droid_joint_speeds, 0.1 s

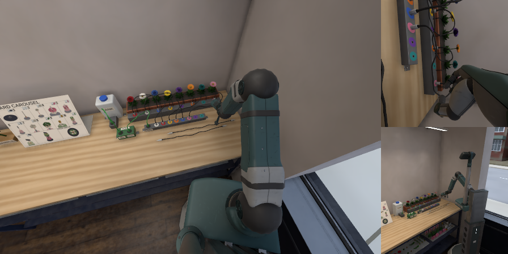R joints -11 50 108 -34 -50, 677 99 152, 51 -37 -77, 66 74 9, 11, tips 18 29 106, 18 66 108, 6 43 74. Torso joints 775. Base. Head 10 57. Camera 8 185 893, 53 9 -84, 17 -99 0

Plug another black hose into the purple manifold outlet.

[0.26, 0.36, -0.17, 0.29, 0.68, 0.89, 0.000, 0.000, 0.000, 0.000, 0.000, 0.000, 0.000, 0.000, 0.000, 0.000, 0.000, 0.000, 0.00, 0.00, 0.00]
